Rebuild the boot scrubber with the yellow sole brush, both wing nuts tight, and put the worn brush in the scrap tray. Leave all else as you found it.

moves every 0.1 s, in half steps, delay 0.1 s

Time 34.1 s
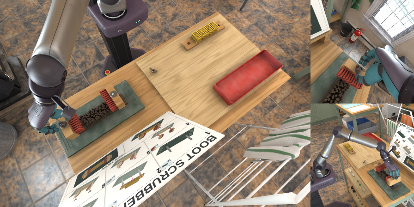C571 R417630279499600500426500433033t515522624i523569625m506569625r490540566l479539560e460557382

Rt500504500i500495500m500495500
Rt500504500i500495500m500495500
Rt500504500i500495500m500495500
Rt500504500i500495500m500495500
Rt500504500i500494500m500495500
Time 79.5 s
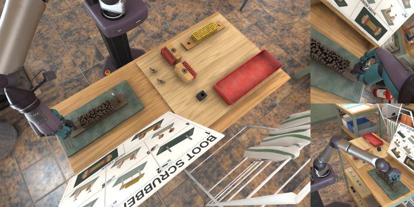C571 R417638279500600500557500418027t515525624i524566625m507567625r490541558l478541553e428561378

R501410503e514486511
R504414505e515488510
R518428509t503521494r499502499
R535444515
R566470526
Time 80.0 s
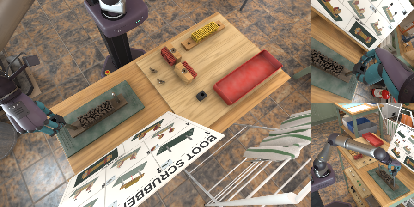C571 R418620279500600500557500418027t515525624i524566625m507567625r490543556l478542551e431558381

R592494538
R614510545
R622514547
R625516549
R625516549
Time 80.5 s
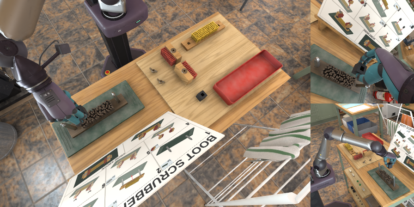C571 R440620287500600500557500418027t516525624i524566625m507567625r490543556l478542551e440550391

R625516549
R625518549
R625522549
R623526548
R622532547
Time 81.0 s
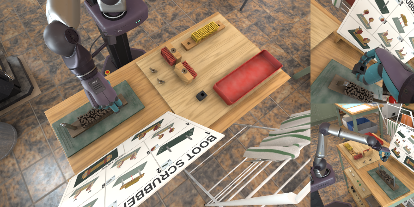C571 R467624298500600500557500418027t516525624i524566625m507567625r490543556l478542551e448544401

R620538546
R620544546
R617546547
R616548546
R616550546
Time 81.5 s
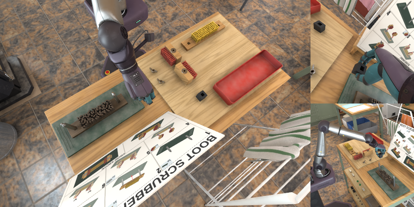C571 R493634308499600500557500418027t516525624i524566625m507567625r490543556l478542551e456543406

R616550546
R614550545
R603556540
R585560534
R555560521
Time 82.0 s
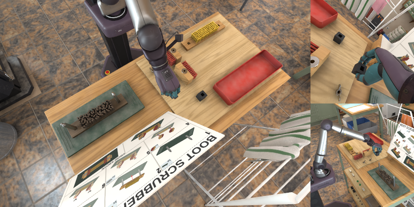C571 R518645318499600500557500418027t516525624i524566625m507567625r490543556l478542551e466545406

R527554513
R508536505
R501520503t502516496i499492498m499493498
R497506501t500506499i499497499m500497499
R497502501t500499500i500501500m500501500
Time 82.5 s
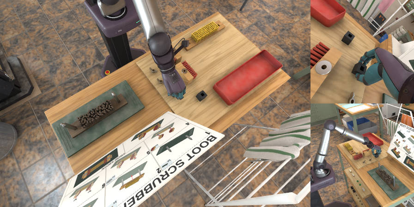C571 R523655320500600500557500418027t516525624i524567625m507567625r490543556l478542551e472548402

Rt500497500i500503500m500503500
Rt500495500i500505500m500505500
Rt500493500i500508500m500508500r500498504l501498502
Rt500496500i500506500r500499503l501498505
Rr500498507l500499504
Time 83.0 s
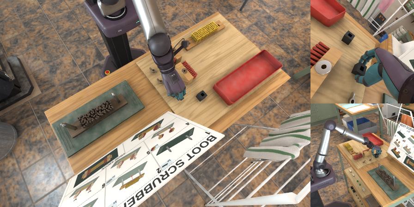C571 R523655320500600500557500418041t515518624i524574625m507574625r490542558l478540552e472548402

Rr500500504l500499503
Rm499500500r500500504l500500502
R497500501r500500502
R496500500r500500502l501500502
Rr500500502
